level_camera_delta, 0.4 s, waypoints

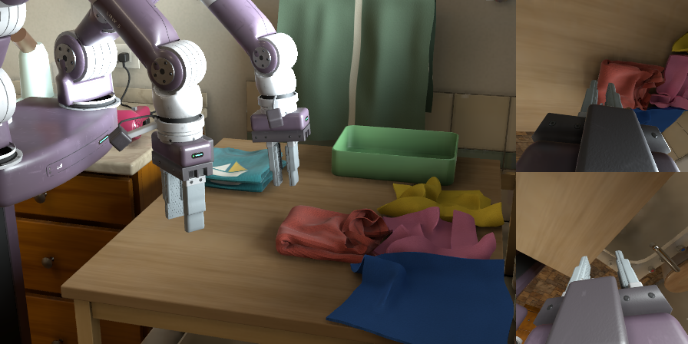R -112 443 1026, 1 100 0, 56 0 -83, 49. L 46 477 1274, 10 99 -5, 95 -11 -28, 18. Base. Camera 1383, 0 34 94, 100 1 0

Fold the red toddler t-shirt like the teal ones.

R501499500500500500500 L530520460499500498494 B500500500
